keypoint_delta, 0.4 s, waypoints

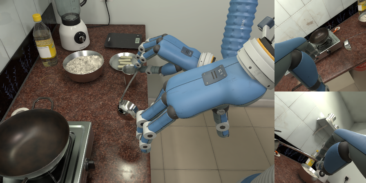R 19 525 703, -70 60 37, -58 -79 18, 0, tips 27 59 197, 38 83 199, 7 84 198, -22 85 191. L 116 436 331, 0 100 0, 100 0 -1, 154, tips 27 17 196, 37 -167 198, 7 -168 200, -22 -169 194. Camera 749, 0 69 73, 100 -1 0

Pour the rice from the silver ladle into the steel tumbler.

R475510409491500485489500478t502522492i498488495m500494497r500498499 L500500500500501501500500501
